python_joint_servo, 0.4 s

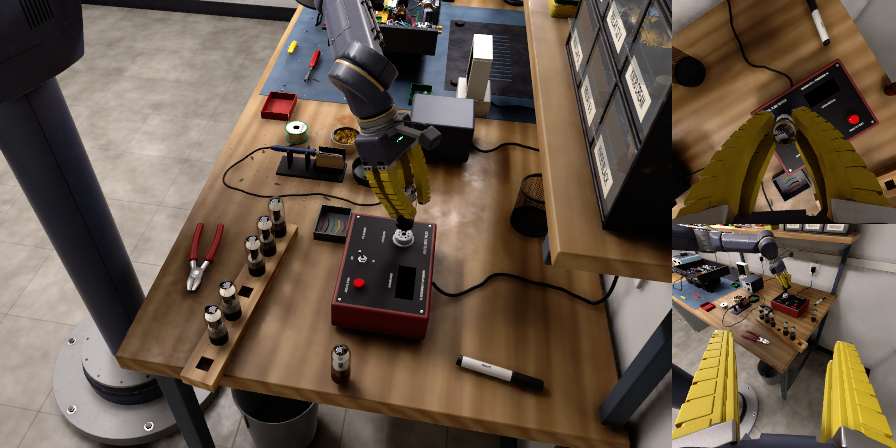R joints 4 38 47 133 -112 117 -54, 380 -376 1156, 54 77 -36, 79 -60 -11, 110. L joints 75 29 -81 83 -148 86 26, 771 155 955, 45 -5 -89, -10 -99 0, 21. Camera 1008 -489 1609, -36 60 -72, 86 51 0
right.servo_j([0.071, 0.657, 0.817, 2.321, -1.951, 2.042, -0.938])
right.gripper.move(0.110)
left.servo_j([1.308, 0.500, -1.411, 1.444, -2.590, 1.493, 0.446])
left.gripper.move(0.021)

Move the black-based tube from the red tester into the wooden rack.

right.servo_j([0.071, 0.657, 0.819, 2.321, -1.951, 2.043, -0.938])
left.servo_j([1.318, 0.502, -1.411, 1.455, -2.581, 1.499, 0.432])
left.gripper.move(0.000)
